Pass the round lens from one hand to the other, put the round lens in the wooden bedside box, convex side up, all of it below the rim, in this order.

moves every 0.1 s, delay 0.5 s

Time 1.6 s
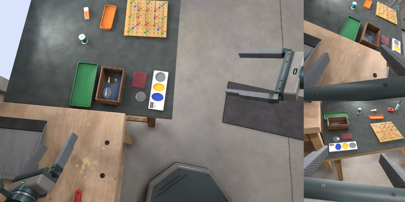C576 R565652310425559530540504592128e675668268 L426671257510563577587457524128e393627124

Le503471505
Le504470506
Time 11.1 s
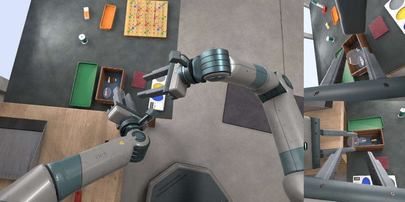C576 R489671302428570499522524594060e604675301 L472687303475562575568566469043e435592214

R480519498
R482516498
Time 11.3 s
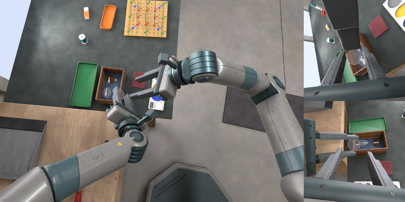C576 R483675302429570498522525594060e599677300 L472686303476562575567567467043e435591213

R485513498
R489510499
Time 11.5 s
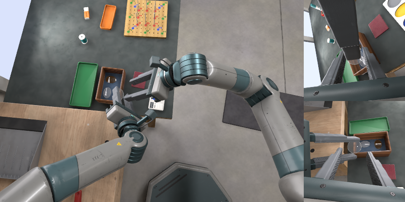C576 R478679302429570498522525594057e596679299 L472686303476562575566567467043e435591213

R493506499
R496503499
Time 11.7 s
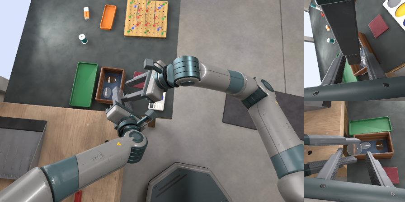C576 R475683301429570498522525594057e594681298 L472686303476562575566567467043e435591213

hold
hold
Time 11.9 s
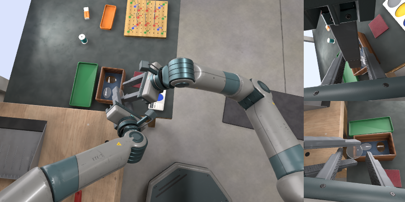C576 R472685301429570497522525594057e592682297 L472686303476562575566567467043e435591213

hold
hold
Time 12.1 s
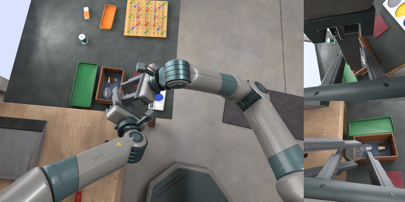C576 R470687301429570498522525594057e591683297 L472686303476562575567567467043e435591213

hold
R500498498
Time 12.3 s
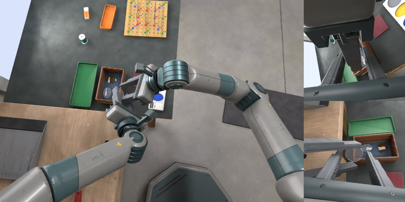C576 R470688301429570498522525594057e591683297 L472686303476562575567567467043e435591213

hold
hold
R500498498
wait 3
R499500499500500500493
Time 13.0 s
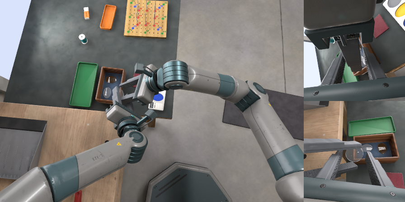C576 R470688301429570498522525594057e591683297 L472686303476562575567567467043e435591213

R498500499
hold
R499500499
hold
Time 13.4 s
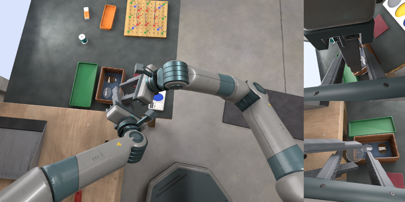C576 R470688301429570498522525594057e591683297 L472686303476562575567567467043e435591213

R500499499501500500489
hold
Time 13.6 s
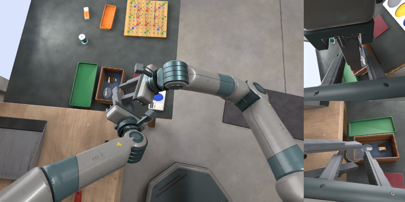C576 R469688301429570498522525594050e591683297 L472686303476562575567567467043e435591213

hold
hold
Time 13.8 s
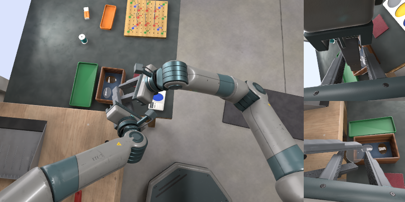C576 R469688301429570498522525594050e590683297 L472686303476562575567567467043e435591213

R500499499500500500500
hold
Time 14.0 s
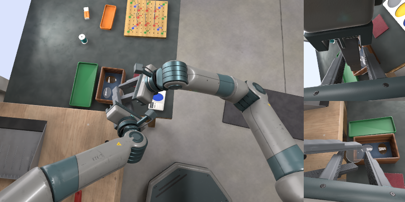C576 R469688301429570498522525594043e590683297 L472686303476562575567567467043e435591213

hold
L500499498500500500521
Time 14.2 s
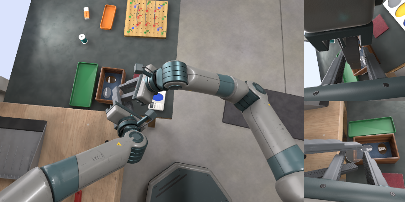C576 R469688301429570498522525594043e590683297 L472686303476561575567567467043e435591213

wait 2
L500499499
L501495495
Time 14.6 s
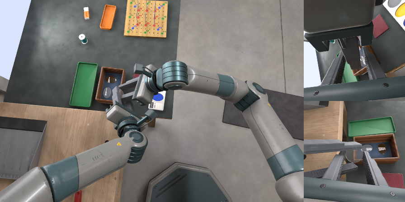C576 R469688301429570498522525594043e590683297 L472686303476562575567567467043e435591213

L504489487
R499500500500500498500 L507480475
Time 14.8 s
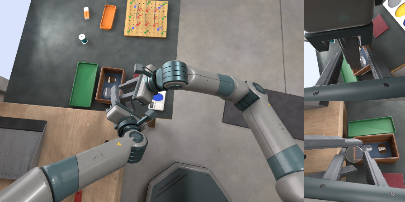C576 R469688301429570498522525594043e590683297 L472686302476562575567567467064e435591213

R498501502500500495500 L511472463
R496503504501500490500 L509474453
R494506508501500485500 L503486447
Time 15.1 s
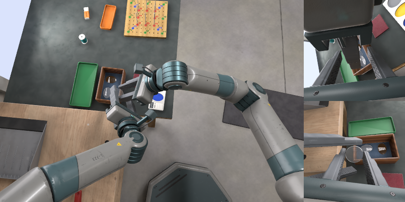C576 R469688301429570498522525594043e590683297 L472686302476562575567567467064e435591213

R492507511501499481500 L495502449
R491509513501499478500 L490515458
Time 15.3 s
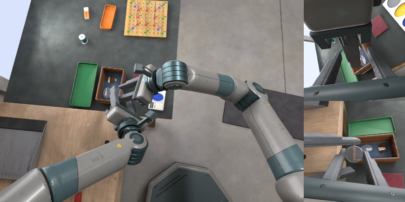C576 R469688301429570498522525594043e590683297 L472684300476562575567567467064e434589212

R491509515501499476500 L490517471
R492509515501499475500 L494513483
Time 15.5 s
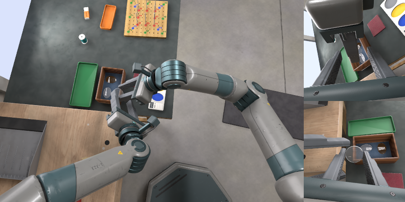C576 R469689302432573498523524594043e588681297 L474679293476561575567567467064e434584209

R492507515501499475500
R493506515502499475500
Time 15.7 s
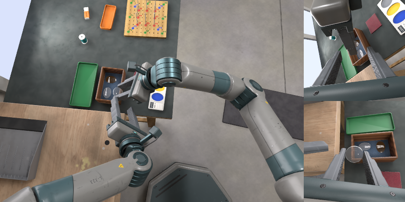C576 R467690303438579498525522595043e583677299 L474678285476561575566567467064e432583206

R493506515502500476500
R493507515502500477500
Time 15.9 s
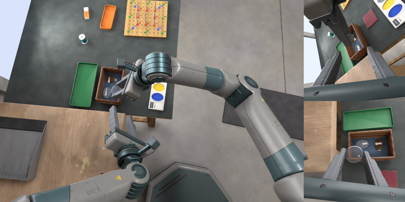C576 R466692306449586498526518595043e576672300 L473682280476562575567567467064e429585205

R494509513502500478500 L500499499
R495511512502499481500
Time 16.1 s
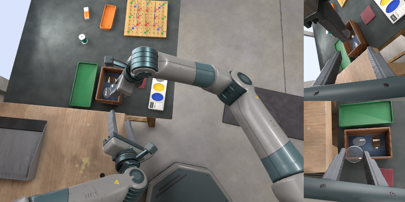C576 R464693308461592498528514595043e568666301 L472683278476561575567567467064e428586205

R496514509502499485500
R498518506501500490500
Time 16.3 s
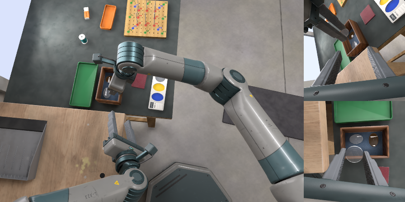C576 R463694311473596498529510595043e560659300 L472683278476562575567567467064e428587205

R500517503501500494500
hold
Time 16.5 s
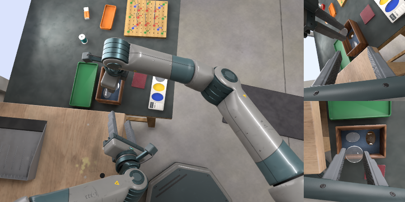C576 R462696313485599499530506595043e552654298 L472683278476562575567567467064e428587205

hold
hold
